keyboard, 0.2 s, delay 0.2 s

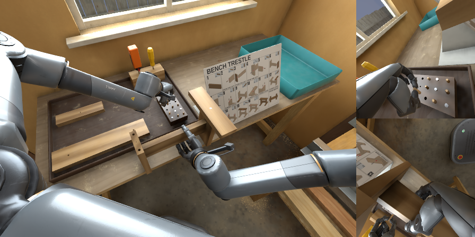R 25 544 327, -44 1 90, 1 100 -1, 63, tips 16 9 124, 27 89 125, 6 89 125, -16 90 121. L -52 567 516, 0 100 0, -33 0 -94, 0, tips 17 -36 107, 25 -55 108, 6 -45 63, -13 -42 57. Base. Camera 1498, 0 80 60, 100 0 0

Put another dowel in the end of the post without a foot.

R> a2 w11 q1 x15 L> a4 w9 q1 B -10 0 -0.7
